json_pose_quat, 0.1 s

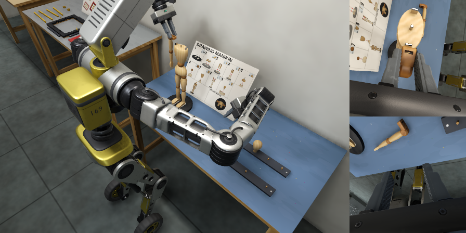R 377 -350 214, -14 47 -87, -25 -87 -43, 45. L 449 102 412, 3 -57 -82, -100 -4 0, 21. Base. Camera -257 -738 979, 45 53 -72, 75 -66 -1
{"right": {"position": [0.377, -0.350, 0.214], "rotation": [0.234, -0.961, 0.107, 0.097], "gripper": 0.045}, "left": {"position": [0.449, 0.102, 0.412], "rotation": [0.207, 0.688, -0.660, 0.219], "gripper": 0.021}, "base": [0.000, 0.000, 0.000]}

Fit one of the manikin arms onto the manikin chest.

{"right": {"position": [0.378, -0.350, 0.214]}, "left": {"position": [0.449, 0.100, 0.412], "rotation": [0.207, 0.687, -0.661, 0.219], "gripper": 0.000}}
